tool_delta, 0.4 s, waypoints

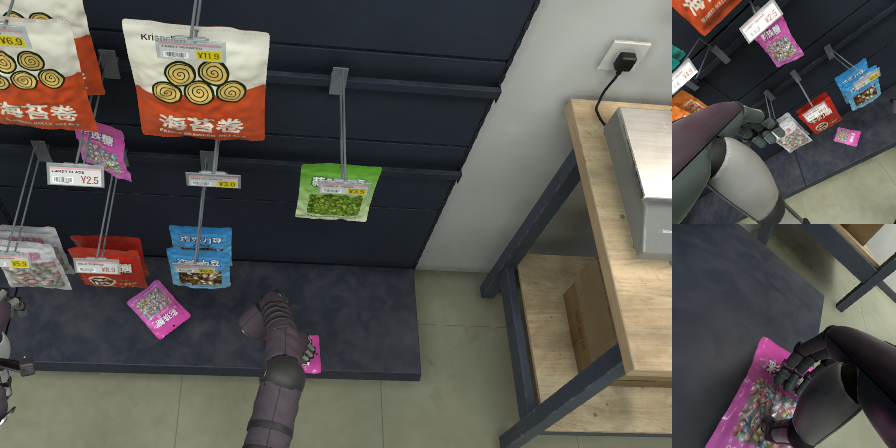R 97 1943 735, -1 100 1, 100 1 -2, 37, tips 15 16 140, 21 67 141, 4 67 141, -13 68 136, -27 71 121. L -384 1100 394, 0 100 0, 10 0 -100, 114, tips 15 24 137, 21 -109 141, 4 -109 140, -13 -110 136, -28 -111 118. Camera 1960, 10 85 51, 99 -12 0

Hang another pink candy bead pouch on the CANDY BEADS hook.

R484521503500500544502t501500500i500502500m501505501r500503500l500502500 L500500500
